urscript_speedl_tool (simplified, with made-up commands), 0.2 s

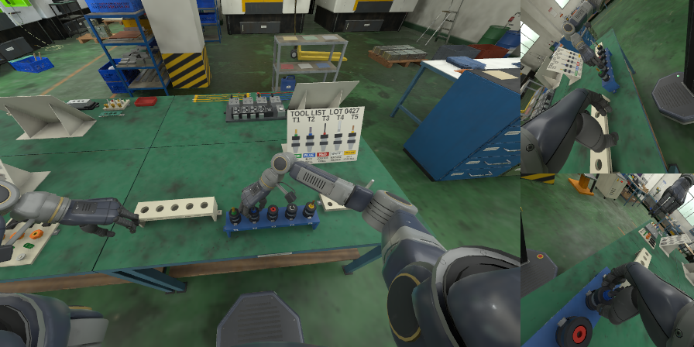R -22 600 317, 0 100 0, -92 0 -39, 32, tips 14 23 124, 24 70 125, 7 72 125, -10 41 57, -22 41 51. L -398 489 196, 0 100 0, -94 0 -34, 40, tips 15 -19 124, 24 -74 125, 7 -74 125, -10 -40 66, -21 -39 60. Base. Camera 744, 0 76 64, 100 0 0

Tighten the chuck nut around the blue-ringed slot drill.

right: speedl(in_tool([0.004, 0.000, -0.001, 0.01, 0.00, 1.87]), a=5)
right: rq_move(209)
right: set_thumb([0.000, 0.000, 0.000])
right: set_index([0.000, 0.000, 0.000])
right: set_middle([0.000, 0.000, 0.000])
right: set_ring([-0.005, 0.004, -0.004])
right: set_little([-0.001, 0.005, -0.004])
left: speedl(in_tool([0.000, 0.000, 0.000, 0.00, 0.00, 0.00]), a=5)
left: rq_move(148)
left: set_thumb([0.000, 0.000, 0.000])
left: set_index([0.000, 0.000, 0.000])
left: set_middle([0.000, 0.000, 0.000])
left: set_ring([0.000, 0.000, 0.000])
left: set_little([0.000, 0.000, 0.000])
set_base([0.000, 0.000, 0.00])
